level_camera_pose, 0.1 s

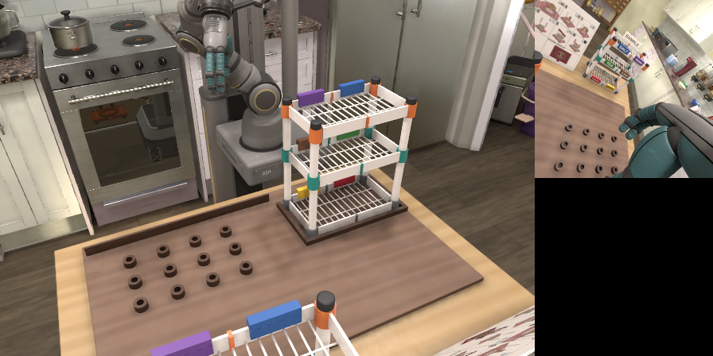R -96 316 780, 0 100 0, -14 0 -99, 60, tips 13 3 104, 20 76 105, 5 76 105. Base. Camera 663, -2 57 82, 100 3 0
R476579445500600500486500401060t500500500i500500500m500500500 B500500500

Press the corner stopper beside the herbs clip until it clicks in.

done
